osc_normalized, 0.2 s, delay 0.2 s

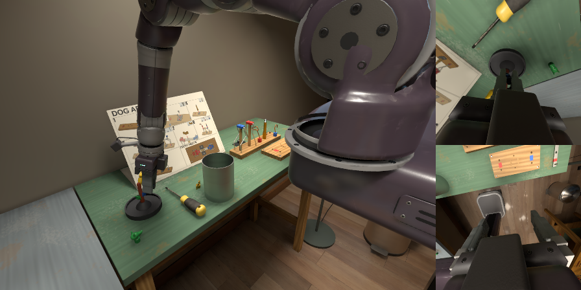R 331 -323 350, 0 0 -100, 0 -100 0, 94. L 525 259 84, 16 14 -98, -68 73 -1, 13. Base. Camera -14 450 466, 68 -59 -43, -67 -74 -4

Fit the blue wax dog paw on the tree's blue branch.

[0.000, 0.000, 0.000, 0.000, 0.000, 0.000, -1.00, 0.013, 0.014, -0.019, 0.000, 0.000, 0.000, 1.00, 0.000, 0.000, 0.000]
